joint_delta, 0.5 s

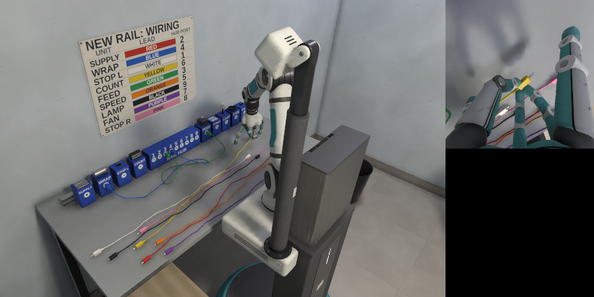R joints 36 20 109 -9 45 150, 466 -330 57, 2 -15 -99, -100 1 -3, 10, tips 0 -11 146, 100 -33 140, 8 12 147, -7 11 146, -93 -30 143. Torso joints 543. Base. Camera -408 812 969, 57 -60 -57, -72 -69 1

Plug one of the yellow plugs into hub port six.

R443429545574501320490t500507496i500500500m497494497r503496498l503501502 B500500500
